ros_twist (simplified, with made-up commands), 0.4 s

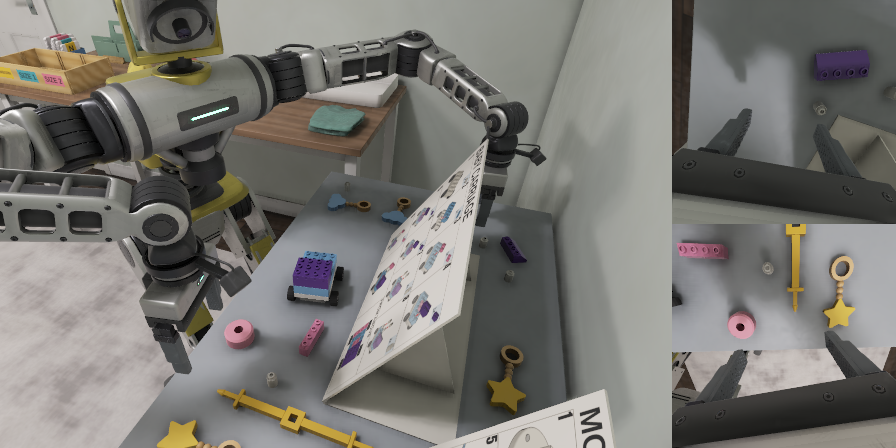R 358 -210 112, 0 0 -100, 57 -82 0, 98. L 468 411 62, -1 -1 -100, 50 -86 0, 78. Base. Camera 744 -332 574, -55 57 -61, 72 70 0

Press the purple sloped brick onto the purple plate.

right_twist: {linear: {x: 0.000, y: 0.000, z: 0.000}, angular: {x: 0.00, y: 0.00, z: 0.00}}
right_gripper: {position: 0.098}
left_twist: {linear: {x: 0.191, y: -0.018, z: -0.021}, angular: {x: 0.02, y: 0.00, z: 0.63}}
left_gripper: {position: 0.078}
cmd_vel: {linear: {x: 0.000, y: 0.000}, angular: {z: 0.000}}
